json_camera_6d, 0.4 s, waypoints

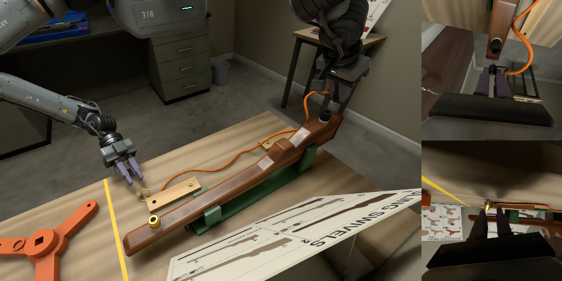R -232 116 603, 58 79 -18, 68 -35 65, 23. L 344 -125 526, 47 45 76, -50 -57 65, 15. Camera 528, -5 -73 -68
{"right": {"position": [-0.232, 0.116, 0.603], "rotation": [-0.448, 0.502, 0.740, 0.677, -0.351, 0.647], "gripper": 0.023}, "left": {"position": [0.344, -0.125, 0.526], "rotation": [-0.725, 0.687, 0.047, -0.500, -0.573, 0.649], "gripper": 0.015}}

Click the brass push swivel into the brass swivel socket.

{"right": {"position": [-0.229, 0.109, 0.586], "rotation": [-0.796, 0.366, 0.482, 0.380, -0.318, 0.869], "gripper": 0.023}, "left": {"position": [0.344, -0.125, 0.526], "rotation": [-0.725, 0.687, 0.048, -0.500, -0.573, 0.649], "gripper": 0.000}}
